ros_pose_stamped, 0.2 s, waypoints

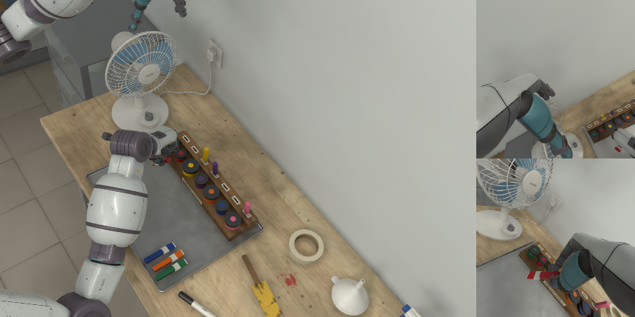R 753 -42 171, 14 -1 -99, 94 32 13, 3, tips 22 41 154, 24 73 155, 9 56 79. L 817 92 581, 0 0 -100, -100 0 0, 119, tips 21 14 152, 30 -130 154, 6 -130 154. Base. Camera 283 -814 1371, 44 43 -79, 79 -60 12
right_pose: {position: {x: 0.7534, y: -0.0419, z: 0.1709}, orientation: {x: 0.580, y: 0.811, z: 0.037, w: 0.062}}
right_gripper: {position: 0.0025}
right_thumb: {thumb_x: 0.0222, thumb_y: 0.0415, thumb_z: 0.1538}
right_index: {index_x: 0.0239, index_y: 0.0729, index_z: 0.1552}
right_middle: {middle_x: 0.0091, middle_y: 0.0558, middle_z: 0.0790}
left_pose: {position: {x: 0.8168, y: 0.0917, z: 0.5806}, orientation: {x: 0.707, y: -0.708, z: -0.001, w: 0.002}}
left_gripper: {position: 0.1190}
left_thumb: {thumb_x: 0.0214, thumb_y: 0.0135, thumb_z: 0.1519}
left_index: {index_x: 0.0299, index_y: -0.1296, index_z: 0.1536}
left_middle: {middle_x: 0.0058, middle_y: -0.1301, middle_z: 0.1545}
base: {forward: 0.0000, left: 0.0000, turn_left: 0.000}

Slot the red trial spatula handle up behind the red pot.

right_pose: {position: {x: 0.7903, y: -0.0287, z: 0.1721}, orientation: {x: 0.448, y: 0.885, z: 0.061, w: 0.113}}
right_gripper: {position: 0.0000}
right_thumb: {thumb_x: 0.0233, thumb_y: 0.0498, thumb_z: 0.1517}
right_index: {index_x: 0.0251, index_y: 0.0648, index_z: 0.1531}
right_middle: {middle_x: 0.0090, middle_y: 0.0558, middle_z: 0.0793}
left_pose: {position: {x: 0.8172, y: 0.0919, z: 0.5813}, orientation: {x: 0.707, y: -0.707, z: 0.000, w: 0.000}}
base: {forward: 0.0000, left: 0.0005, turn_left: -0.001}
